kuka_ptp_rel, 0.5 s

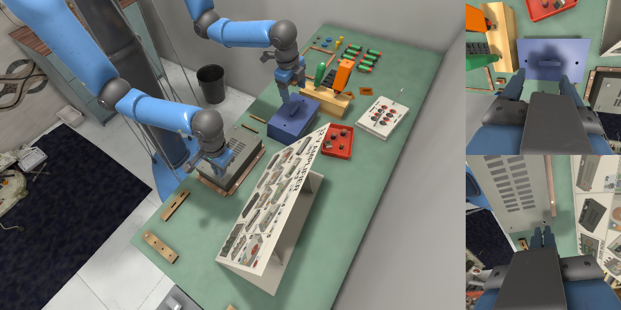R joints -8 8 93 0 -101 -83, 480 -158 124, -1 0 -100, 100 2 -1, 8. L joints -5 8 100 -10 -98 -8, 523 218 172, 18 15 -97, -17 -97 -18, 71. Torso joints 816. Base. Camera 785 -396 780, -39 39 -83, 80 59 -9

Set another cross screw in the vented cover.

R: PTP_REL {A1 -0.90, A2 0.29, A3 -4.38, A4 -0.03, A5 4.07, A6 0.88}
R: GRIP(0.5)
L: PTP_REL {A1 0.09, A2 0.02, A3 -0.07, A4 0.05, A5 0.05, A6 -0.07}
